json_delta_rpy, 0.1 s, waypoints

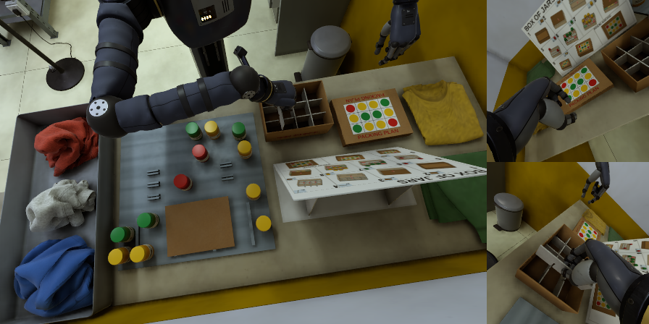R 437 49 107, -5 5 -100, 20 98 4, 0, tips 16 42 123, 21 56 125, 4 54 122, -10 40 66, -22 39 59. L 473 378 153, 0 0 -100, -94 33 0, 13, tips 15 -27 124, 15 -66 125, 7 -44 74, -10 -40 66, -22 -39 59. Base. Camera 729 -193 733, -27 8 -96, 47 88 -6

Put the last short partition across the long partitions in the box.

{"right": {"position": {"x": 2.1, "y": -0.7, "z": -6.6}, "rotation": {"roll": -0.2, "pitch": -0.8, "yaw": 0.0}, "thumb": {"thumb_x": 0.6, "thumb_y": 13.9, "thumb_z": -5.6}, "index": {"index_x": -0.6, "index_y": -5.1, "index_z": -1.6}, "middle": {"middle_x": 0.4, "middle_y": -4.6, "middle_z": -2.3}, "ring": {"ring_x": 0.0, "ring_y": 0.0, "ring_z": 0.1}, "little": {"little_x": 0.2, "little_y": 0.1, "little_z": -0.1}}, "left": {"position": {"x": 0.4, "y": -0.5, "z": -0.2}, "rotation": {"roll": -0.4, "pitch": 0.1, "yaw": 0.0}, "thumb": {"thumb_x": 0.1, "thumb_y": 0.2, "thumb_z": 0.0}, "index": {"index_x": -0.6, "index_y": -0.4, "index_z": -0.3}, "middle": {"middle_x": 0.0, "middle_y": 0.1, "middle_z": 0.0}, "ring": {"ring_x": 0.0, "ring_y": -0.1, "ring_z": -0.5}, "little": {"little_x": 0.2, "little_y": 0.0, "little_z": 0.0}}}
